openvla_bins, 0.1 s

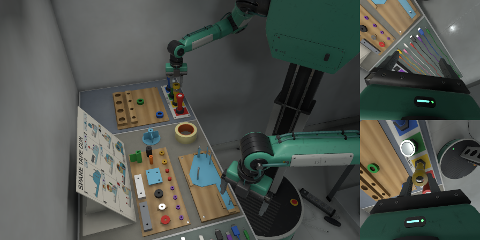R -20 -191 1431, -1 76 65, 100 -3 5, 41. L 181 232 764, 0 75 66, 82 37 -42, 110. Base. Camera 929, 1 -75 -66

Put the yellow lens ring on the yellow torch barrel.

128 129 129 128 128 128 82 128 128 128 128 128 128 255 128 128 128
